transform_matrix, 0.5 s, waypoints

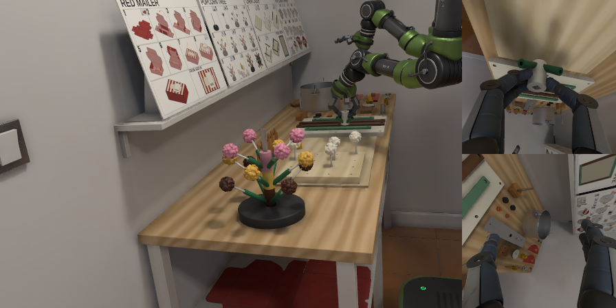R 458 -507 308, 68 -52 -52, 41 -31 86, 126, tips 0 -75 146, 12 74 147, -12 74 147. L 429 -169 123, 8 -45 -89, 98 17 0, 20, tips 0 18 143, 12 -18 146, -12 -21 146. Base. Camera 191 1496 507, 38 -88 -29, -92 -36 -12
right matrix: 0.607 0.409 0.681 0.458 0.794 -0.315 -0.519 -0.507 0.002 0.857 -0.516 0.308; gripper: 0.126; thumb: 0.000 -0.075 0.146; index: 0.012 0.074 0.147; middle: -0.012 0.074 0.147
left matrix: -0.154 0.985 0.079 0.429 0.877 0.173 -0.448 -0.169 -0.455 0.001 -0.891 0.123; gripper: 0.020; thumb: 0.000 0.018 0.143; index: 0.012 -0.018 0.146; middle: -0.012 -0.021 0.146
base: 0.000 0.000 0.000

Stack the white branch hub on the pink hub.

right matrix: 0.607 0.409 0.681 0.458 0.794 -0.313 -0.520 -0.507 0.000 0.857 -0.515 0.308
left matrix: -0.321 0.936 0.143 0.459 0.835 0.351 -0.424 0.006 -0.447 -0.017 -0.894 0.182; gripper: 0.005; thumb: 0.000 -0.004 0.134; index: 0.012 0.001 0.139; middle: -0.012 0.000 0.138
